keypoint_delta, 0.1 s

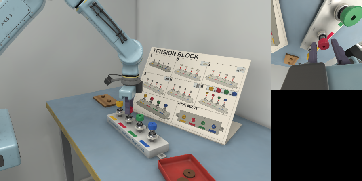R -18 335 762, -1 100 0, -21 -1 -98, 36. Camera 427, 0 34 94, 100 0 0

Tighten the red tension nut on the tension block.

R491500499472500501528500503
